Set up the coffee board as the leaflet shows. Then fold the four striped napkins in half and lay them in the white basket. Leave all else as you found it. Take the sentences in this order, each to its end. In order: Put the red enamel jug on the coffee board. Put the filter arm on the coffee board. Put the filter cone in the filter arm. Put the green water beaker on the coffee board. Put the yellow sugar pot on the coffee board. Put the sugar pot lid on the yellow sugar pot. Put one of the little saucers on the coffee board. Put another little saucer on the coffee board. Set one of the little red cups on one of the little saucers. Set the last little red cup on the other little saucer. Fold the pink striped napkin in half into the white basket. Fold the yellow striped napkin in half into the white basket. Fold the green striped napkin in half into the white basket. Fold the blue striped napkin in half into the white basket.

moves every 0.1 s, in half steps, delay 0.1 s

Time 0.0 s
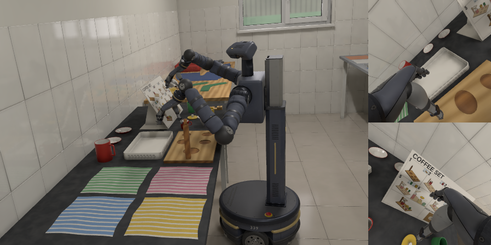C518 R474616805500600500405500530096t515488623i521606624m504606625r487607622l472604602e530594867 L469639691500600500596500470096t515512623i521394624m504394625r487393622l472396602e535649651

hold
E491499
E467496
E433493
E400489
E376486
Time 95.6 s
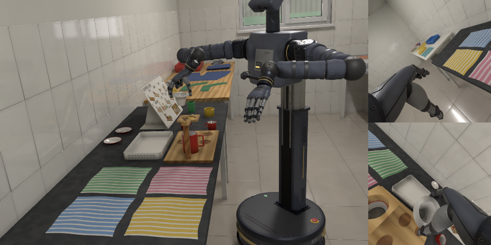C518 R486604695500600500400500503083t515498625i523598625m506595625r490543556l478541551e493564773 L557606574487597478551526582096t515512623i521396625m504394626r487394622l472396602e656567589

R515492431500514500500e500450416
R518500433499512502500e506450417
R520506434499508502500e511456422
R520512438e513468430
R518516446e514488437
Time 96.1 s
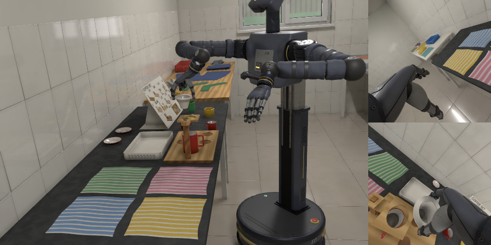C518 R490604675500600500401500516083t515498625i523598625m506595625r490543556l478541551e494550747 L557606574487597478551526582096t515512623i521396625m504394626r487394622l472396602e656568589

R516516454500500500500e511502451
R514514462e509506462
R510510473
R506506485
R503500495
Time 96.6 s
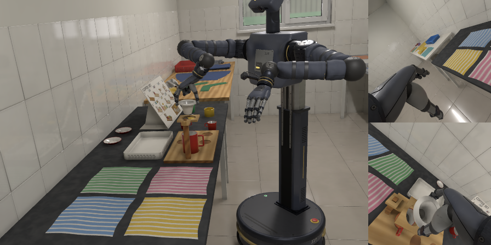C518 R494608665500600500401500516083t515498625i523598625m506595625r490543556l478541551e496551738 L557606574487597478551525582096t515512623i521396625m504394626r487394622l472396602e656568589

hold
hold
R500502500
R500504500
R500510500
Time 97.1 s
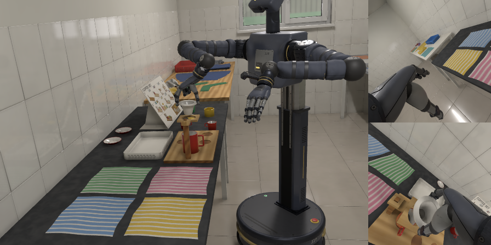C518 R494608664500600500401500516083t515498625i523598625m506595625r490543556l478541551e497551737 L557606574486597478551525582096t515512623i521396625m504394626r487394622l472396602e656568589

R500514500
R500518500
R500522500
R500524500
R500526500
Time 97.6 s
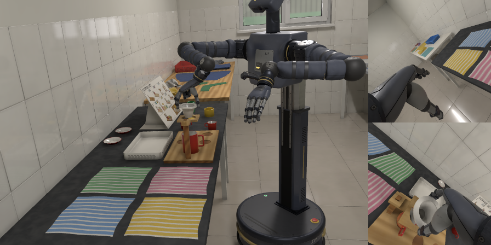C518 R494612664500600500401500516083t515498625i523598625m506595625r490543556l478541551e496554737 L557606574487597478551525582096t515512623i521396625m504394626r487394622l472396602e656568589

R500528500
R500528500
R500526500
R500522500
R500520500
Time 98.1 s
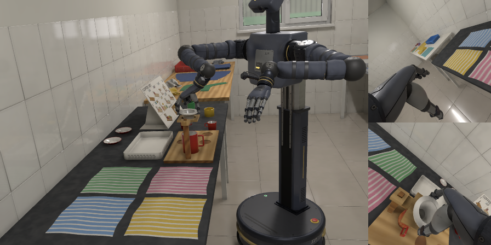C518 R494620664500600500401500516083t515498625i523598625m506595625r490543556l478541551e496558736 L557606574487597478551525582096t515512623i521396625m504394626r487394622l472396602e656568589

R500516500
R500510500
R500506500t499516501i500491502m500493500
hold
hold
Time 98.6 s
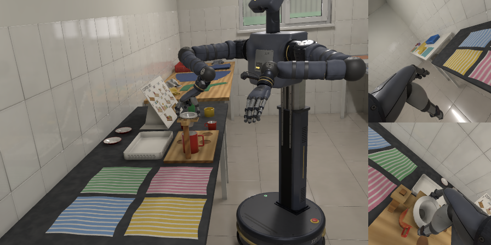C518 R494624664500600500401500516083t515498625i524598625m506595625r490543556l478541551e496560736 L557606574487597478551525582096t515512623i521396625m504394626r487394622l472396602e656568589

hold
Rt500512501i499494501m500495500
Rt500504500i500498500m500498500
Rt500499500i500501500m500501500
Rt500498500i500502500m500502500
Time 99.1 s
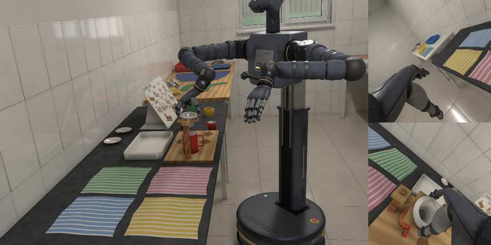C518 R494624664499600500401499516085t514497624i525598626m506595625r490543556l478541551e497560736 L557606574486597478551525582096t515512623i521396625m504394626r487394622l472396602e656568589

Rt500498500i500503500m500504500
Rt500497500i500504500m500505500
Rt501494499i500505499m500511500r500499502l500500503
Rt501495499i499503499m500511500r500498506l500499503
Rt501496499i499502499m500505500r500499504l501498506
